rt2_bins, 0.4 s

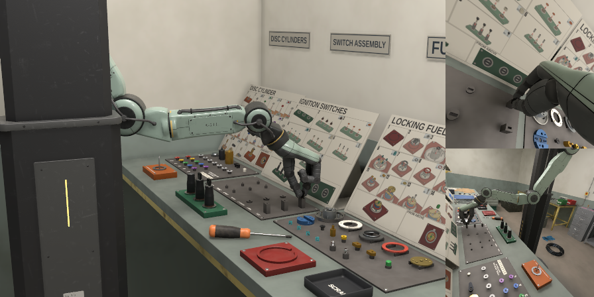R -51 -644 874, -1 -7 -100, -7 -99 7, 0, tips 20 47 148, 27 65 150, 8 52 87, -13 49 77. Base. Camera -1456 63 1347, 92 -31 -22, -32 -95 -1

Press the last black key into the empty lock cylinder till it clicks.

0 129 129 143 128 128 128 255 128 129 127 128 126 127 128 128 123 128 128 126 128 128 128
